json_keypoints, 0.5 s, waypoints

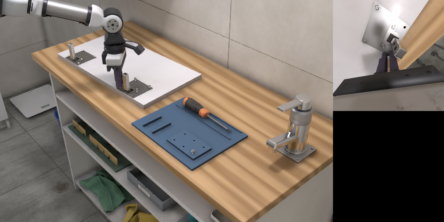R 738 283 41, 0 -1 -100, -41 -91 1, 8. Camera 481 -944 778, 27 78 -57, 94 -35 -4
{"arm": {"points": [738.0, 283.3, 161.1, 743.7, 295.2, 41.1, 732.3, 270.1, 41.2]}}

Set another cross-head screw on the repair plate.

{"arm": {"points": [738.9, 282.8, 159.3, 746.3, 288.9, 39.3, 731.3, 275.7, 39.4]}}
